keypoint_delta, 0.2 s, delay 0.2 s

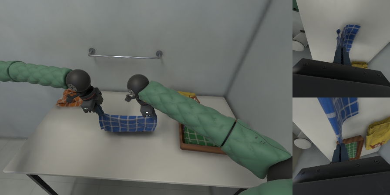R 48 524 488, 35 93 10, 6 -12 99, 3. L -213 523 505, 21 97 11, 6 -12 99, 3. Base. Camera 745, 1 64 77, 100 -2 0

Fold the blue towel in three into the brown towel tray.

R532427497500500505501497513 L534427499500497514499501506 B500500500
